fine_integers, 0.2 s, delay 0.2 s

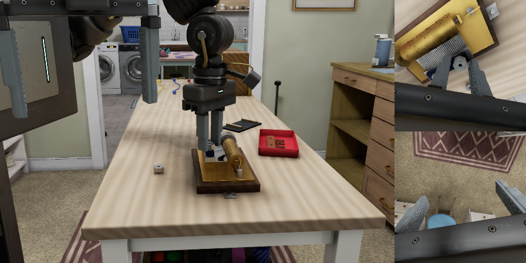R 500 -291 240, 0 0 -100, 71 71 0, 110. L 519 66 78, 0 0 -100, -38 -92 0, 30. Camera 700 -572 307, -29 91 -30, 95 31 0
50016,-29087,24007,11999,29033,43,11000,51942,6579,7782,30811,-6091,-38,2985

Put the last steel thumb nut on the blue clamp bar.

50042,-29097,23983,11998,29038,44,11000,51866,6563,8590,30839,-5957,-50,3450
